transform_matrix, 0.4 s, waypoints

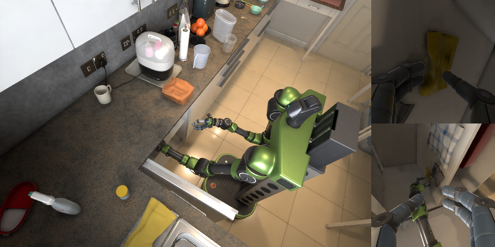R 508 -31 709, 75 51 -43, -35 -24 -90, 28, tips 0 -23 145, 12 22 146, -12 22 147. L 817 298 565, 59 15 -80, 77 19 60, 27, tips 0 23 145, 12 -21 146, -12 -21 146. Base. Camera 251 693 1903, 23 -49 -84, -84 -54 9
right matrix: 0.565 -0.352 0.746 0.508 -0.825 -0.243 0.510 -0.031 0.002 -0.904 -0.428 0.709; gripper: 0.028; thumb: 0.000 -0.023 0.145; index: 0.012 0.022 0.146; middle: -0.012 0.022 0.147
left matrix: -0.241 0.774 0.586 0.817 0.971 0.190 0.148 0.298 0.003 0.604 -0.797 0.565; gripper: 0.027; thumb: 0.000 0.023 0.145; index: 0.012 -0.021 0.146; middle: -0.012 -0.021 0.146
base: 0.000 0.000 0.000

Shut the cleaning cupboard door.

right matrix: 0.565 -0.352 0.746 0.508 -0.825 -0.243 0.510 -0.031 0.002 -0.904 -0.427 0.709; thumb: 0.000 -0.023 0.146
left matrix: -0.241 0.774 0.586 0.782 0.971 0.190 0.148 0.289 0.003 0.605 -0.797 0.583; gripper: 0.028; thumb: 0.000 0.024 0.146; index: 0.012 -0.022 0.146; middle: -0.012 -0.022 0.146
